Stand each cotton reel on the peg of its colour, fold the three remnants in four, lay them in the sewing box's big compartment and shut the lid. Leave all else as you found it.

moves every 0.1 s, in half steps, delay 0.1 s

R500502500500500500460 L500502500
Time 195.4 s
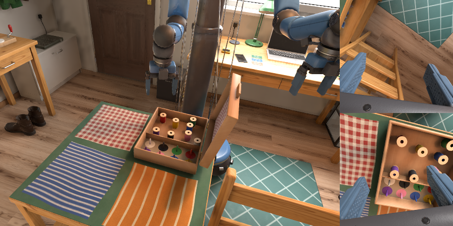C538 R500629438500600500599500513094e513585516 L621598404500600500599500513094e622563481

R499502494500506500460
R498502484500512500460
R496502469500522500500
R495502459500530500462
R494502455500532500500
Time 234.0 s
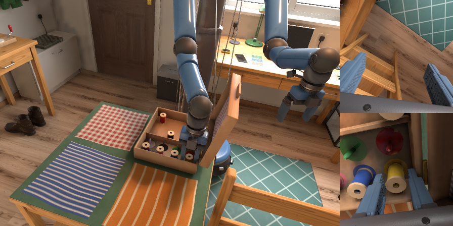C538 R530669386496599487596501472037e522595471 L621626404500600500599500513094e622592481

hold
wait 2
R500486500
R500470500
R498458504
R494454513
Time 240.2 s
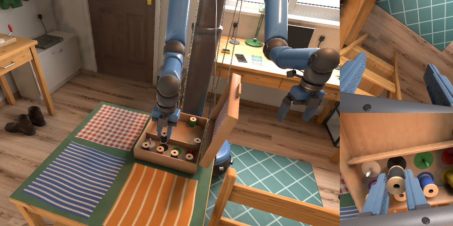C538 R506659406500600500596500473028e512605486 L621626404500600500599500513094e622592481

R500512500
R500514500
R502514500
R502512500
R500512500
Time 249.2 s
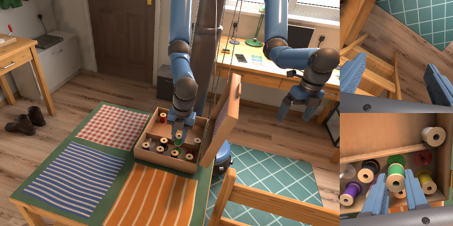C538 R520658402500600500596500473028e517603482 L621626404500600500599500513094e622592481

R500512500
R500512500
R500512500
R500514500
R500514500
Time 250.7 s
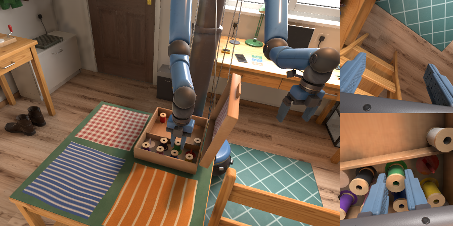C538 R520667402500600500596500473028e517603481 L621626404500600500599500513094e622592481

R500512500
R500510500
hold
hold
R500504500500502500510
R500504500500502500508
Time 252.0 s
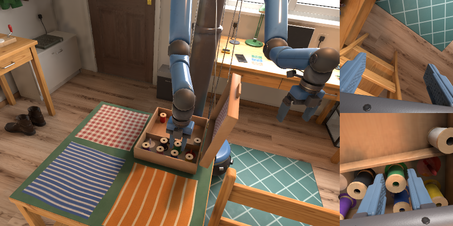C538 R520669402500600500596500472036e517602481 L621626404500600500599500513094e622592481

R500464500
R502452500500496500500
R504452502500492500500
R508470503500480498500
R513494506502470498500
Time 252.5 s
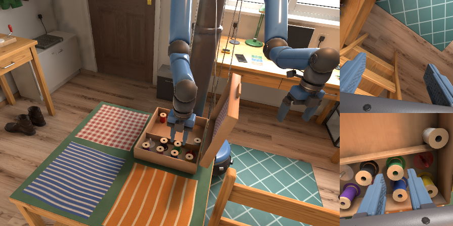C538 R520659402500600499597500475036e517603482 L621626404500600500599500513094e622592481

R515502506502466500500
R515504506500466500500
R513502506500466500500
R515502506500466500500
R515502506500464500500
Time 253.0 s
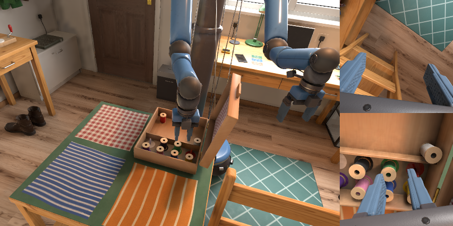C538 R523658403501600500600499503036e518603483 L621626404500600500599500513094e622592481

R515502506500466500500
R516502504500466500500
R516502504500466500500
R515502506500466500500
R513502506500466500500
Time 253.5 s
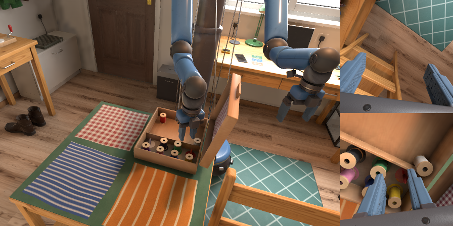C538 R528658405500600500593500536036e520604484 L621626404500600500599500513094e622592481

R513502506500466500500
R515502506500466500500
R515502506500466500500
R515502506500466500500
R515502506500466500500
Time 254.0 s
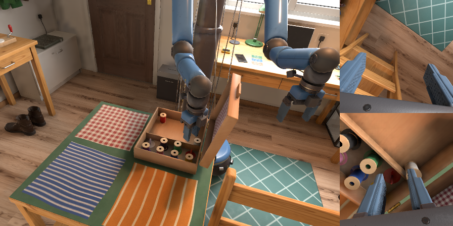C538 R532658406500600500574500567036e521604485 L621626404500600500599500513094e622592481

R515502506500466500500
R515502506500466500500
R515502506500466500500
R513502506500466500500
R514502504500466500500
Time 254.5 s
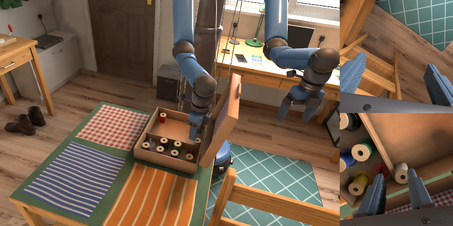C538 R537658408500600500548500588036e522605486 L621626404500600500599500513094e622592481

R514502504500472498500
R510502503500480498500
R504502502500490500500
hold
R500502500
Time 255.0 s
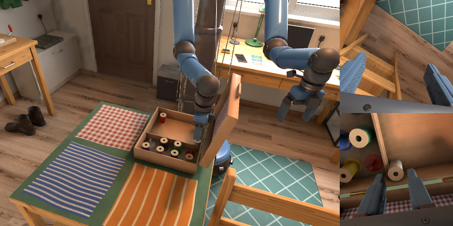C538 R539658409500600501527499596036e523605487 L621626404500600500599500513094e622592481

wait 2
R500506500
R500512500
R500514500
R500514500
R500512500
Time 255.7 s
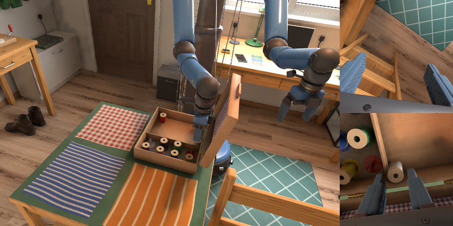C538 R539660409500600501527499596036e523605487 L621626404500600500599500513094e622592481

R500512500
R500514500
R500514500
R500512500
R500512500
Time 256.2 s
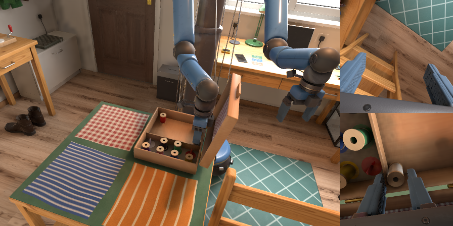C538 R539663409500600501527499596036e523605487 L621626404500600500599500513094e622592481

R500514500
R500514500
R500512500
R500512500
R500512500
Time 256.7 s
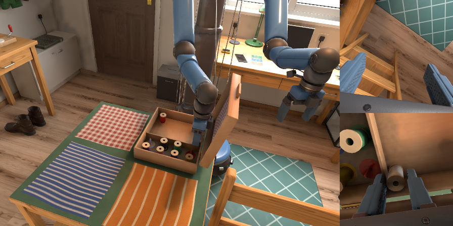C538 R539666409500600500527499596036e523605487 L621626404500600500599500513094e622592481

R500512500
hold
R500502500
hold
hold
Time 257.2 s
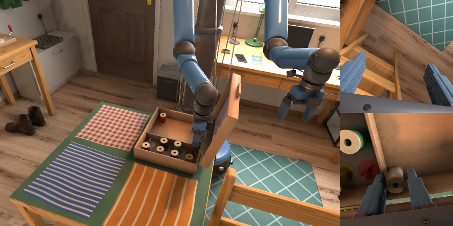C538 R539667409500600500527500596036e523605487 L621626404500600500599500513094e622592481

hold
hold
hold
R500502500500500500482
hold
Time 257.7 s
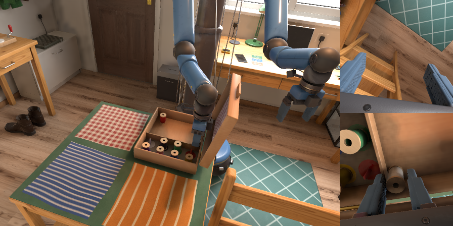C538 R539667409500600500527500596036e523605487 L621626404500600500599500513094e622592481

hold
hold
hold
hold
R500488500
R500472500
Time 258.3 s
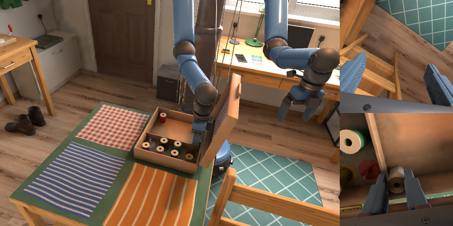C538 R539667409500600501527499596029e523605487 L621626404500600500599500513094e622592481

R500456500
R500446500
R496452499500504500500
R490464501500510500500
R480480501500518500500
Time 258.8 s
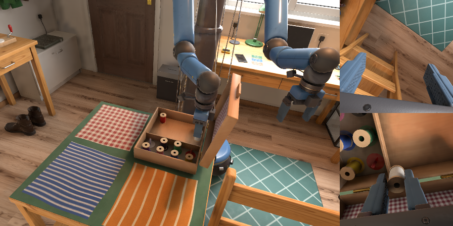C538 R539654409500600500529500596029e523605487 L621626404500600500599500513094e622592481

R474496501500526500500
R471502502500528500500
R469504502500528502500
R469504502500528502500
R471502502500528500500
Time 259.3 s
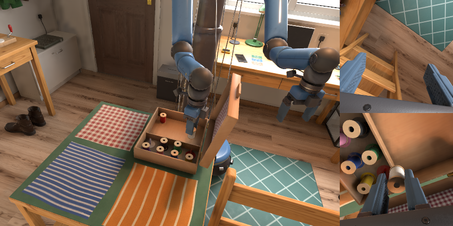C538 R531652409500600500552500585029e521606488 L621626404500600500599500513094e622592481

R471502502500528500500
R470502500500528500500
R470502500500528500500
R472502500500528500500
R471502502500528500500
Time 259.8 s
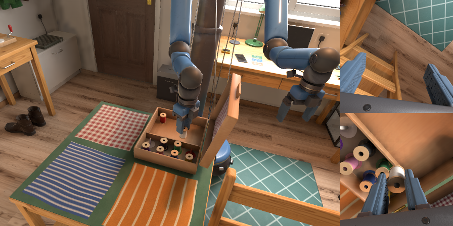C538 R524652410500600500571500570029e518606489 L621626404500600500599500513094e622592481

R471502502500528500500
R469502502500528500500
R470500500500528500500
R470502500500528502500
R472502500500528502500
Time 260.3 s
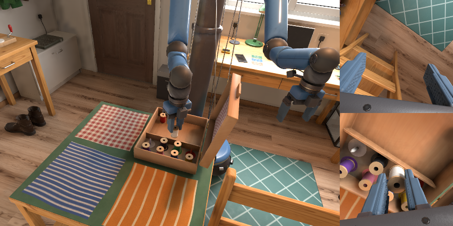C538 R515652410500600500588500548029e515607489 L621626404500600500599500513094e622592481

R471502502500528500500
R469502502500528500500
R469502502500528500500
R469502502500528500500
R472502500500528500500
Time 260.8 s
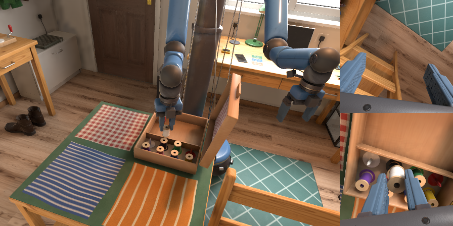C538 R506652410500600500598500520029e513607489 L621626404500600500599500513094e622592481

R472502500500528500500
R471500502500528500500
R469502502500528502500
R470502500500528502500
R472502500500528500500
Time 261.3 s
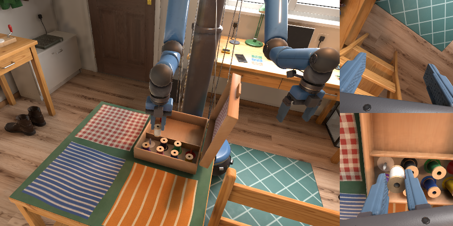C538 R498652411499600500600501493029e510606489 L621626404500600500599500513094e622592481

R473506503500528500500
R475510503500524500500
R484518502500514500500
R494524499
R500520500
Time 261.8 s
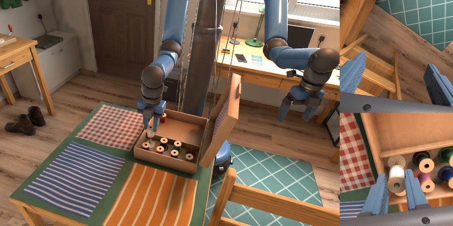C538 R492654411500600500596500473029e508606489 L621626404500600500599500513094e622592481

hold
hold
hold
R500504500
R500508500
R500512500
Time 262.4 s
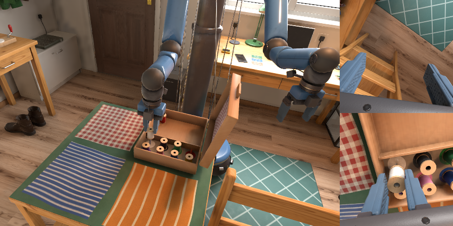C538 R492657411499600500596501473029e508606489 L621626404500600500599500513094e622592481

R500514500
R500514500
R500512500
R500512502
R500514500
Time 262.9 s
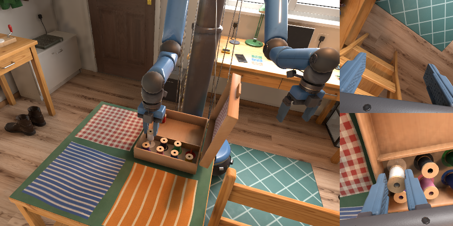C538 R492660411499600500596501473029e508606489 L621626404500600500599500513094e622592481

R500514500
R500512500
R500512500
R500512500498502500500
R500512500
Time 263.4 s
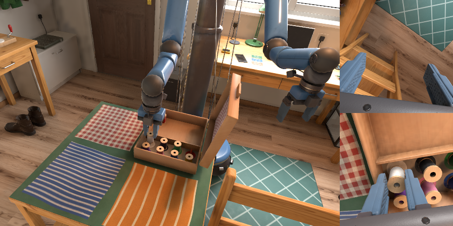C538 R492663411500600500596501473029e508606489 L621626404500600500599500513094e622592481

R500514502
R500514500
R500512500
R500512500
R500512500
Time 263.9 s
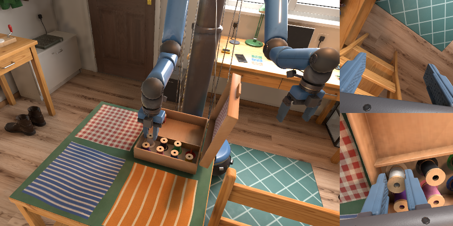C538 R492666411500600500596500472029e508607490 L621626404500600500599500513094e622592481

hold
hold
R500502500500500500510
R500502500500500500507
hold
hold
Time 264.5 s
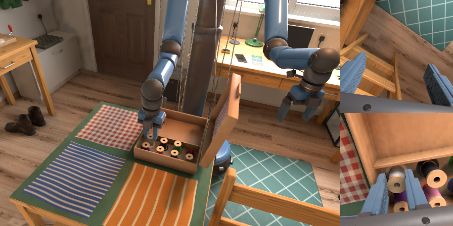C538 R492667411500600500596500472035e508606490 L621626404500600500599500513094e622592481

hold
hold
hold
hold
R500486500
R500470502
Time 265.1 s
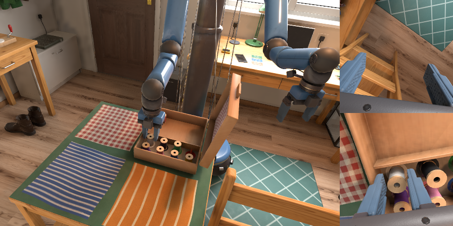C538 R492667411500600500596500472036e508606490 L621626404500600500599500513094e622592481

R504464513
R509466525
R515478542
R519494557
R522504565502498498500
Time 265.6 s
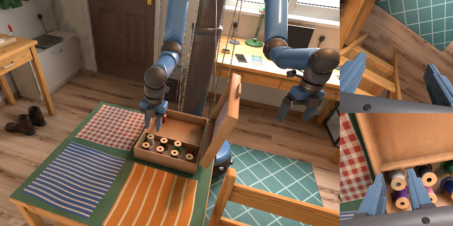C538 R495658418499600499596500472036e509609495 L621626404500600500599500513094e622592481

R522504565
R522502565
R522502565
R522504565
R520504563
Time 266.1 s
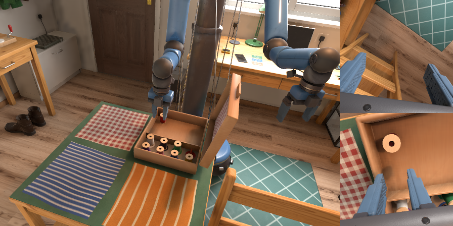C538 R501658436500600500596500473036e513614513 L621626404500600500599500513094e622592481

R518502553
R513502538
R505504521
hold
hold
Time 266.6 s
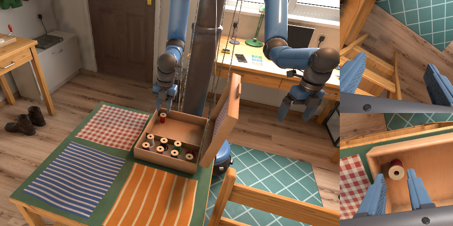C538 R504658447500600500596500473036e515615525 L621626404500600500599500513094e622592481

hold
R500508500500500500504
R500516500
R500526500
R502530500
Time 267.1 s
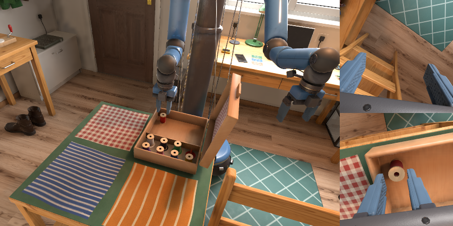C538 R504661447500600500596500473036e515615525 L621626404500600500599500513094e622592481

R502532500
R500530500
R500526500
R500520500
hold
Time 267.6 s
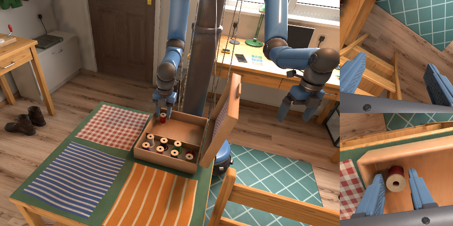C538 R504668447500600500596500473040e515615526 L621626404500600500599500513094e622592481

R500504500
hold
hold
R500502500500500500478
hold
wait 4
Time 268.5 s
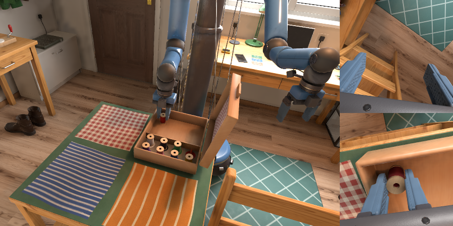C538 R504669447500600500596500473029e515615526 L621626404500600500599500513094e622592481

hold
hold
R500488500
R500472500
R500456500
R500448498
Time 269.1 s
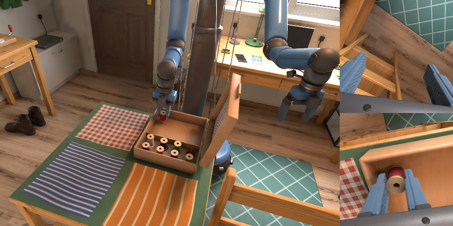C538 R504665447500600500596500473029e515615526 L621626404500600500599500513094e622592481

R505452493
R512462481500500500500
R521480464
R528496453
R531502447
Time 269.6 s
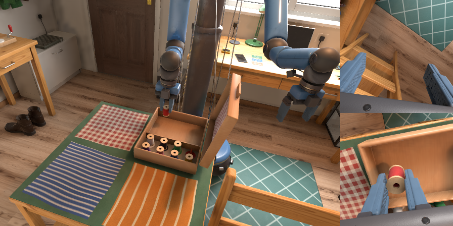C538 R507654443500600500596500473029e514614520 L621626404500600500599500513094e622592481

R531502447
R533502448
R533502448
R531502447
R531500447
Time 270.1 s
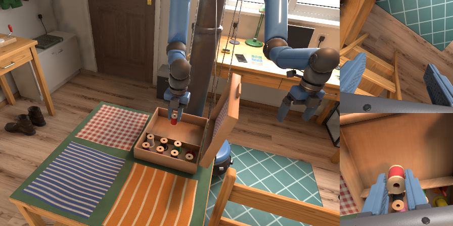C538 R516654428500600500596500473029e515612506 L621626404500600500599500513094e622592481

R531500447
R533502448
R531502447
R531500449
R531500449
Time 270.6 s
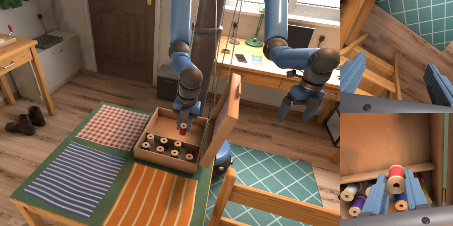C538 R525654412500600500596500473029e518608492 L621626404500600500599500513094e622592481

R533502450
R530506451498500500500
R526510457
R516518472
R505524489
